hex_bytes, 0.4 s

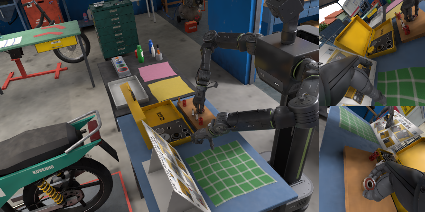R 143 952 1281, 1 100 0, -44 0 -90, 34, tips 13 15 104, 19 62 105, 5 63 105, -8 33 49, -18 33 45. L 104 868 900, -2 100 1, 81 2 -59, 81, tips 13 9 104, 20 -88 105, 6 -88 105, -8 -34 56, -18 -33 51. Base. Camera 993, -7 57 82, 99 12 0

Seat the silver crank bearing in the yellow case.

78B8A6515800800800C0B8008008008008008008008008008018057EE7FB80E7F9800800800800800800000800800800800800800800800800800800800800800800800800800
